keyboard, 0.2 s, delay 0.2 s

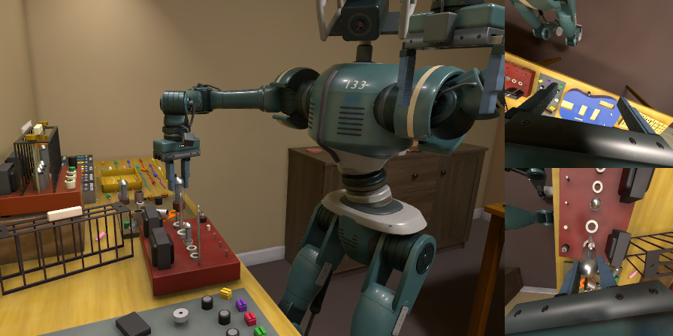R -186 278 889, 0 100 0, -73 0 -69, 30. L 273 28 519, 0 100 0, 56 0 -83, 110. Base. Camera 437, 1 25 97, 100 -2 0

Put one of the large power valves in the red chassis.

R> f3 x30
